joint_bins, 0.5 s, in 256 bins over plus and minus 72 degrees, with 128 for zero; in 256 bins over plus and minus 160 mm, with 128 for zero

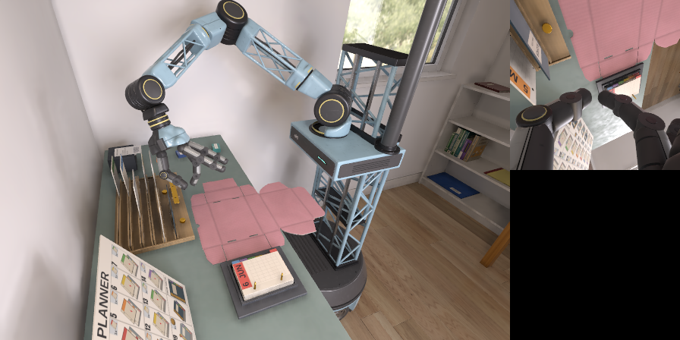R joints 40 56 71 99 -29 67 -127, 663 151 217, -27 36 -89, -90 22 36, 8, tips 0 -17 176, 30 124 157, 0 14 178, -30 119 162. Torso joints 504. Base. Camera 728 865 717, -31 -78 -55, -94 35 3

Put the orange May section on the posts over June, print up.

125 124 125 122 108 134 109 13 128 128 128 128 128 128 128 128 128 128 129 127 128 128 128 128
